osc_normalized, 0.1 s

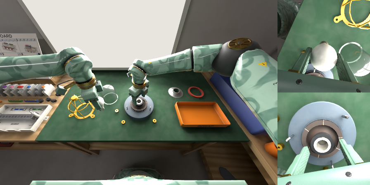R 497 -4 85, 2 -1 -100, 77 -64 2, 68. L 421 197 161, 0 1 -100, 94 34 0, 53. Base. Head 0 49. Camera 162 0 527, 66 0 -75, 0 -100 0

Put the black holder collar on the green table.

[-0.002, 0.003, -0.037, 0.000, 0.000, 0.000, -0.23, 0.000, 0.000, 0.000, 0.000, 0.000, 0.000, 0.14, 0.000, 0.000, 0.000, 0.000, 0.000]
